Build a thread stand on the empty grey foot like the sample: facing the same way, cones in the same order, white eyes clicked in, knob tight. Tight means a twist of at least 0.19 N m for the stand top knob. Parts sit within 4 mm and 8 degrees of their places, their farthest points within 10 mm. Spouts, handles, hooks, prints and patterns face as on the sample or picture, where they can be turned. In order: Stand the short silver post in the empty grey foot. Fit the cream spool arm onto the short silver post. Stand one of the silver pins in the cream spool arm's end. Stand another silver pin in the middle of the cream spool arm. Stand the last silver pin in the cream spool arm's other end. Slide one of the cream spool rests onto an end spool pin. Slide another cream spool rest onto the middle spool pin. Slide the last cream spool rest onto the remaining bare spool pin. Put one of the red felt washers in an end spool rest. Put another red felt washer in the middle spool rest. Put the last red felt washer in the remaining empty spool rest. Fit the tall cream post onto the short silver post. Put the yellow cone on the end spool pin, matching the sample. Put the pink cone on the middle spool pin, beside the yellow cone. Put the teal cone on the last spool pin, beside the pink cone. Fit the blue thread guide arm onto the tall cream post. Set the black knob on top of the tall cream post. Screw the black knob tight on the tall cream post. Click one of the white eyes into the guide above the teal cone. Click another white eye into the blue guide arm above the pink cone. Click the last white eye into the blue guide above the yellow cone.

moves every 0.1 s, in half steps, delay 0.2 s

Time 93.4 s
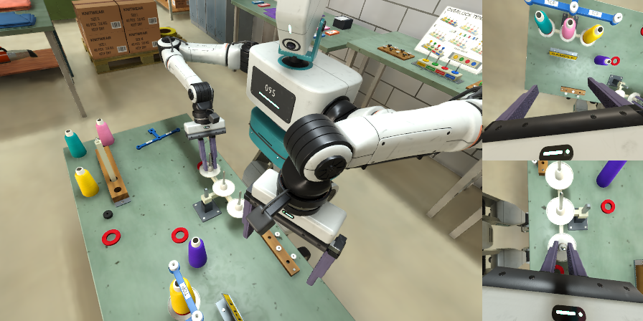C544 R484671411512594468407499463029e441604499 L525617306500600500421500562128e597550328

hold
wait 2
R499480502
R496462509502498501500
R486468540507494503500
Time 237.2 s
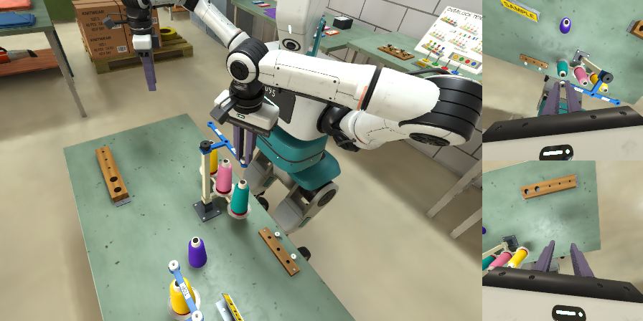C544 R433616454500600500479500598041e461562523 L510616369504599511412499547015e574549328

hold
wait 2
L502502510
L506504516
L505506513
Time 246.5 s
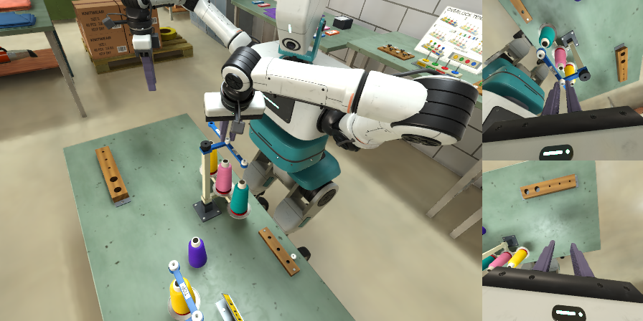C544 R433616454500600500479500598041e461562523 L499616389491592539402498481014e571549328

L496506524
L499506508
L502510501
L501514498
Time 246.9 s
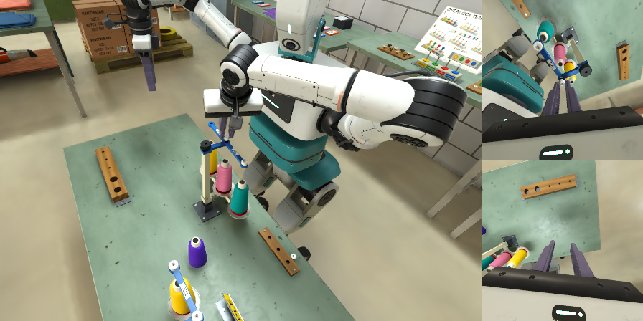C544 R433617454500600500479500598041e461562523 L498617393491592538402498481014e568550328

L500514500
L500512500
L500512500
L499514497
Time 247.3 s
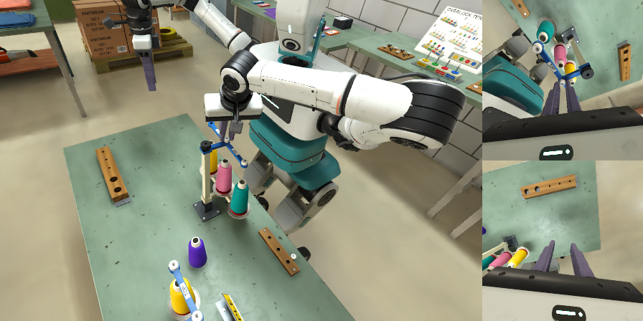C544 R433616454500600500479500598041e461562523 L498620393491592539402498481014e568550327

L499518497
L499520497
hold
hold
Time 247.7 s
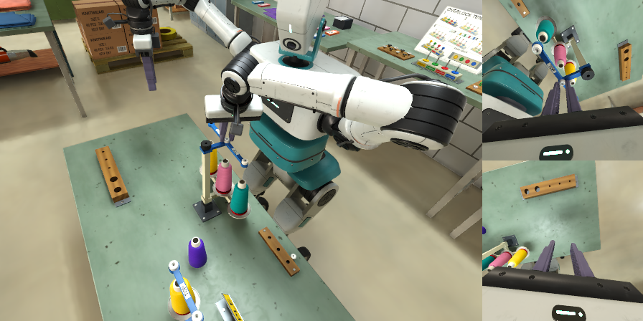C544 R433616454500600500479500598041e461562523 L498620394490591540402497481014e568551327

hold
L497512497
L497508497
L499502497
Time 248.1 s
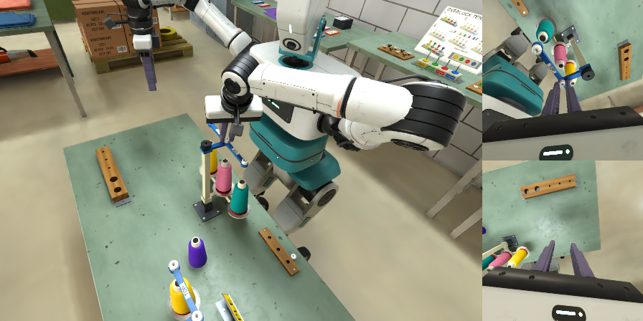C544 R433616454500600500479500598041e461562523 L498620394490591540402498481015e568551327

L499498497498500499516
hold
L500498500
hold
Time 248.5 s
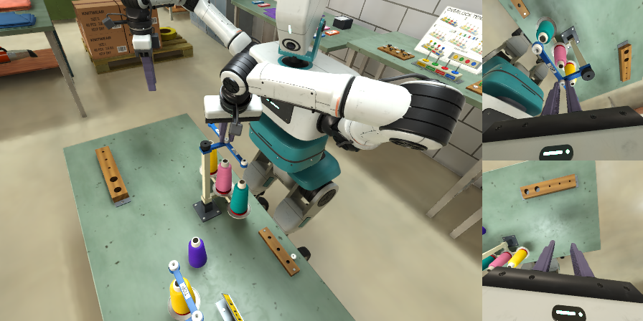C544 R433617454500600500479500598041e461562523 L498620393491592539402498481029e568551327

hold
hold
L500488500
L500472500
L500456500
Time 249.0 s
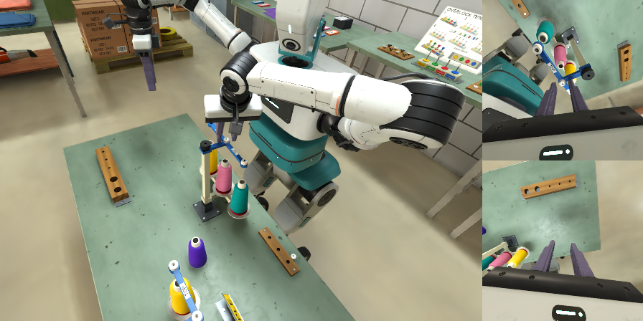C544 R433616454500600500479500598041e461562523 L498620393491592539402498481031e568550328

L500448500
L500456500
L500472500
L500488500
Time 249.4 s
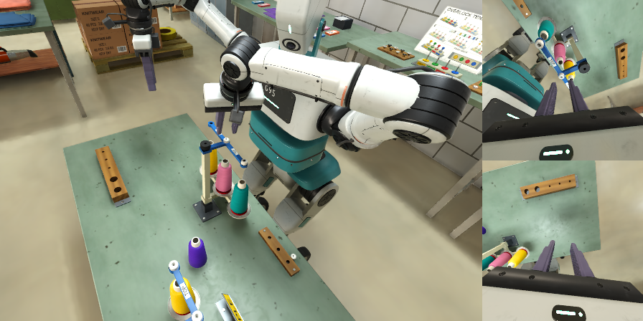C544 R433616454500600500479500598041e461562523 L498610393490592539402498481031e569548330

L500496500
hold
hold
B500500499
B501500490
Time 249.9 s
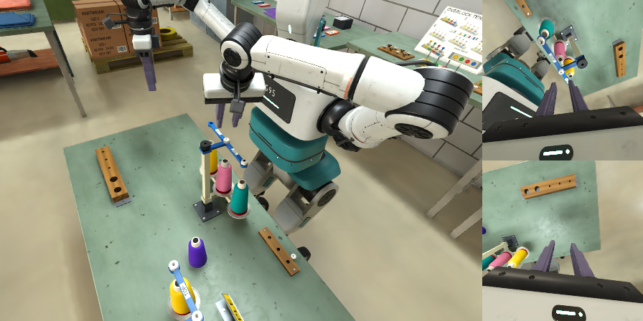C544 R433616454500600500479500598041e461562523 L498607393491592539402498481031e570547330

B504500474
B507500457
R498502504 B508500444
L499500502 B509499438
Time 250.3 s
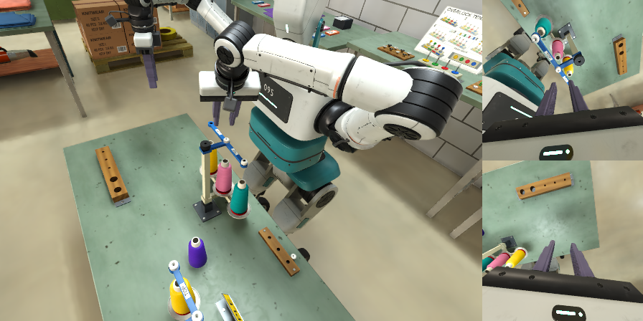C544 R433616465500600500489500599041e466562529 L492607398494592539400498491031e560547329

B509499438
L499500502 B508500445
B506500458
B504500475
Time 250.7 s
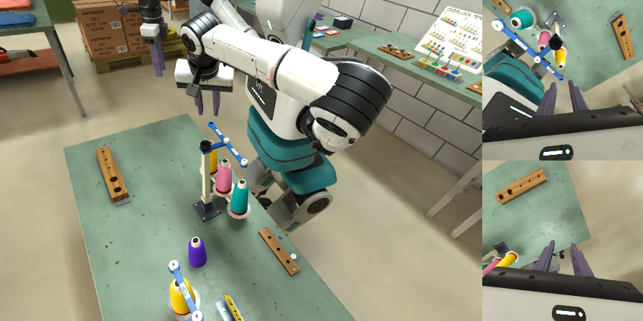C544 R435617485500600500505500600041e480562544 L482607409501592540400498507031e536547329

R501500498 L501500498
R500500496
hold
hold
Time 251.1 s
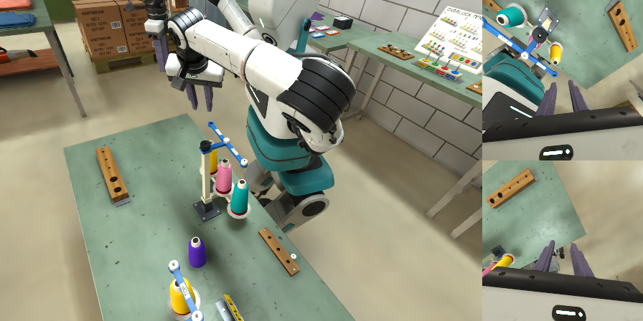C544 R436617489500600500509500600041e483562546 L480607412503592540401498511031e530547330

R499500502
hold
hold
L501478498500502500500
L505456489500506500500
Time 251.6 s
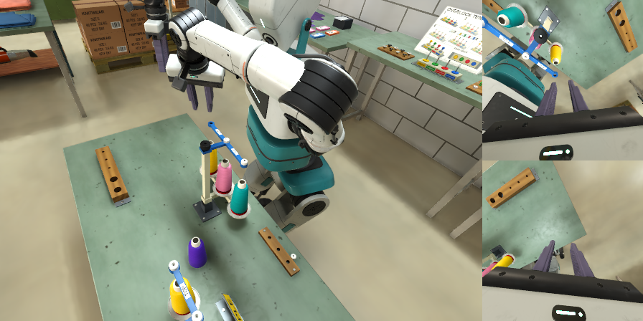C544 R436616489500600500509500600041e483562546 L480607411502592540401498511031e530547330

L517448459500512500500
L531454426500516500500
L538474405500520500500
L542494399501520498500
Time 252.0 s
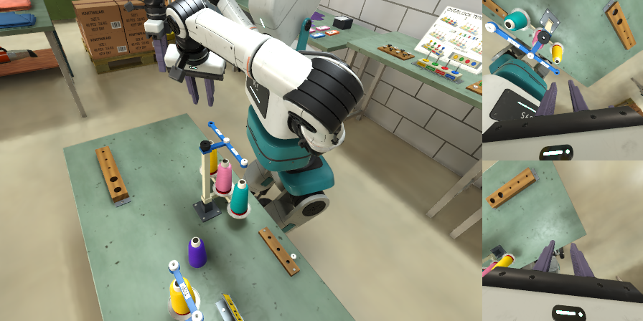C544 R436617489500600500509500600041e483562546 L483598405505592539402498517031e535548326

L543510397499520497500e540552445
L545520397499520497500e539556449
L551532404499520497500e543558453
L556546413498522499503e548562457
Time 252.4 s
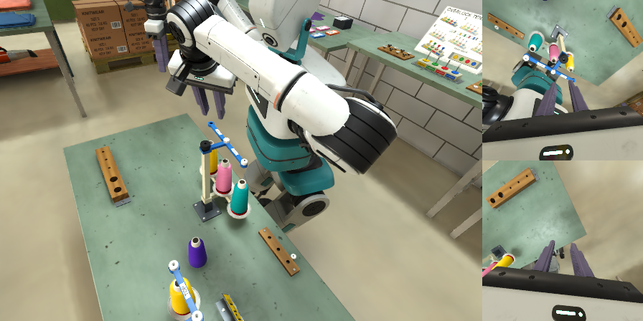C544 R436616489500600500509500600041e483562546 L492597383511591539405498532031e545559314

L560558423498522499500e550568463
L561566432496520498500e551572467
L563574442496520498500
L565578449499520497503
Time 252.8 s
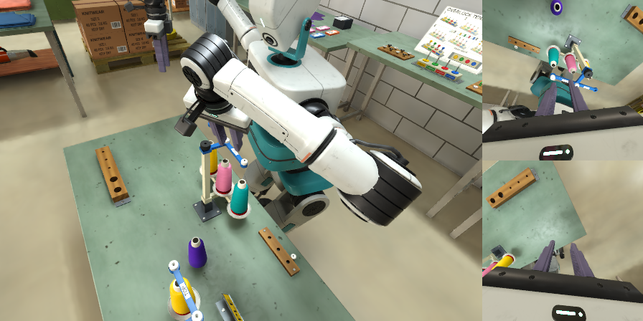C544 R436617489500600500509500600041e483562546 L505608365517591537411498546031e556575306

L564582455499520497500
L564584462498520499500
L563586468498520499500
L562586472498520499500
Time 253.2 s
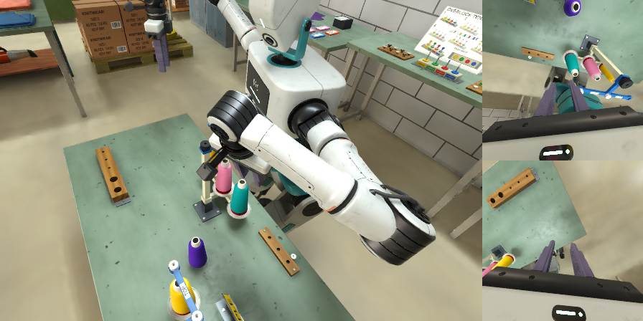C544 R436616489500600500509500600041e483562546 L519625355523591534419499559034e569593302

L556578476498518499500
L550572480498518499500e551552517
L549574481499518497500e561534521
L556582480499518497500e566534530
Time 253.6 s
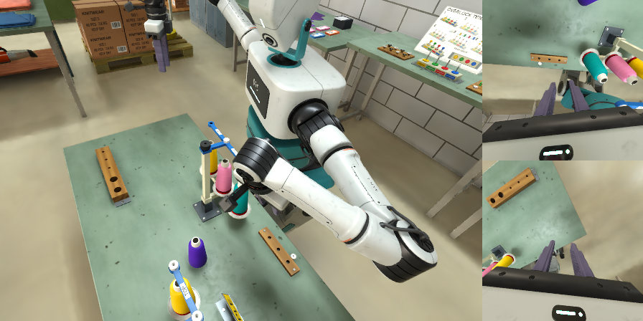C544 R436616489500600500509500600041e483562546 L532644349527592530428498570034e581609305

L558588476498518499500e571538536
L558590476497520501500e571534543
L552592479498520499500
L547592481498520499500
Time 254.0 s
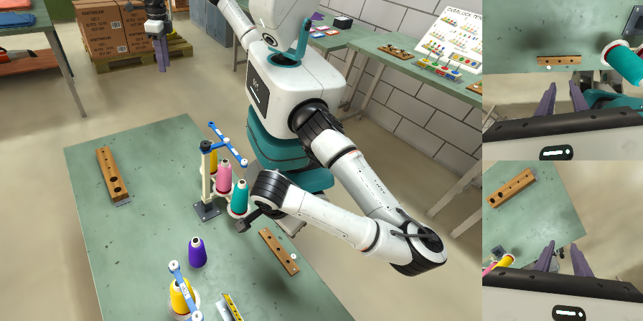C544 R436617489500600500509500600041e483562546 L544662345532591526438499579034e597617313

L537582483499518502500e539520536
L520560489499512502500e522512520
L507536494497506501500e506504507
L503514499
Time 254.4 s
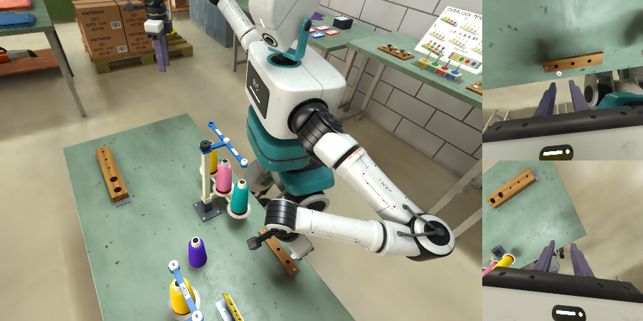C544 R436616489500600500509500600041e483562546 L554682341535591521451499587034e605620320

hold
L498500499
hold
hold
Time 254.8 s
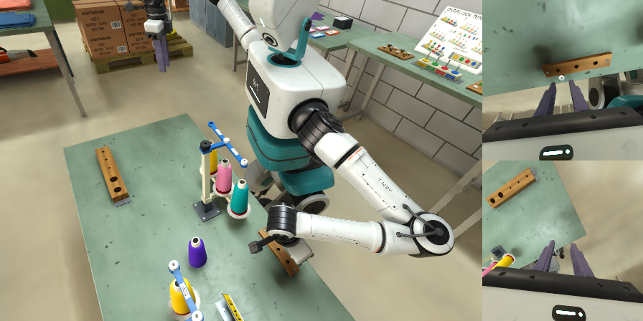C544 R436616489500600500509500600041e483562546 L554684341535591520451500587034e605621320

hold
L500512500
L500522500e498512504
L500524500e498518506
